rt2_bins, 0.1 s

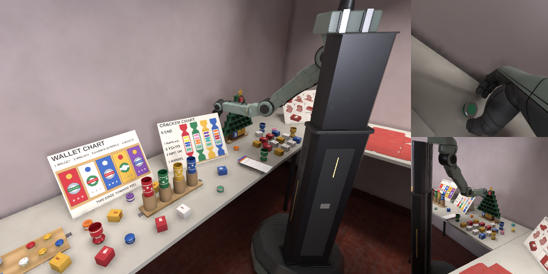R 488 575 52, -8 -14 -99, 76 64 -15, 62, tips 20 15 149, 30 96 150, 8 97 150, -14 48 80. Base. Camera -1038 574 727, 91 3 -42, 2 -100 -2

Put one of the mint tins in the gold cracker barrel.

0 128 128 122 128 128 129 117 128 128 128 128 128 128 128 128 128 128 128 128 128 128 128
